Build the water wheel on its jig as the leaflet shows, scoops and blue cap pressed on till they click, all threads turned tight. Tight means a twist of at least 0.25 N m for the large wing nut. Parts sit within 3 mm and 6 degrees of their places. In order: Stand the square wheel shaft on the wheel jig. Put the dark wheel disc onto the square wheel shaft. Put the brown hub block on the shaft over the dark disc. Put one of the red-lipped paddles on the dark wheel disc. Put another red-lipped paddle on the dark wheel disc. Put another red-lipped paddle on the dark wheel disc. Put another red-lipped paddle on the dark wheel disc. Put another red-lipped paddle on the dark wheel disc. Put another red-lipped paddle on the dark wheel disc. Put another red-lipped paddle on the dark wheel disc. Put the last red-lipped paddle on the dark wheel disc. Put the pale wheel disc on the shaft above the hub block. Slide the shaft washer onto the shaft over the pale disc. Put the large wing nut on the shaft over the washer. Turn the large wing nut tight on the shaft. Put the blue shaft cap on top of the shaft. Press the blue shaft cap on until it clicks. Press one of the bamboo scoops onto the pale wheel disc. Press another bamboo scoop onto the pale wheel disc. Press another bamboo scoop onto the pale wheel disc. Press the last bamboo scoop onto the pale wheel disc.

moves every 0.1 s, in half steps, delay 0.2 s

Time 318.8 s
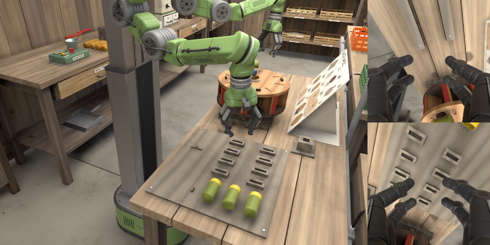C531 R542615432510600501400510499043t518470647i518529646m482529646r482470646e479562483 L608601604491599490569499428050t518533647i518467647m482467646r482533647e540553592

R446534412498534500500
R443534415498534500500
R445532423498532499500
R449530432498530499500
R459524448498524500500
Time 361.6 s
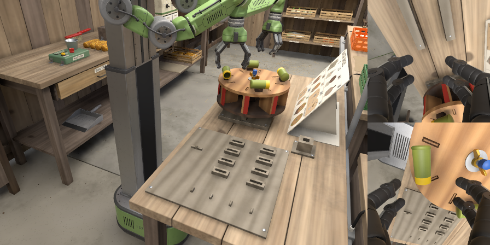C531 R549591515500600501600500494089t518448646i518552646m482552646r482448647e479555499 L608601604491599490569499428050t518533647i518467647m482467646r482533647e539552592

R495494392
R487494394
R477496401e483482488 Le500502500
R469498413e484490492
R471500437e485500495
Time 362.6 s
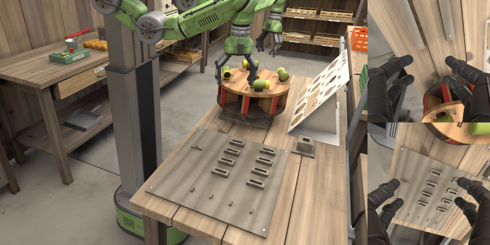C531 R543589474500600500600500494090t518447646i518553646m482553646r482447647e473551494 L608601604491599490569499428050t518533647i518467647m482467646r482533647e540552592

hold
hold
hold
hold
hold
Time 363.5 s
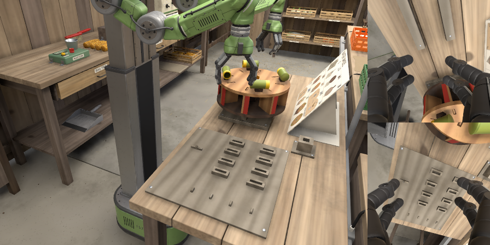C531 R543589474500600500600500494090t518447646i518553646m482553646r482447647e473551494 L608601604491599490569500428050t518533647i518467647m482467646r482533647e540552592

done
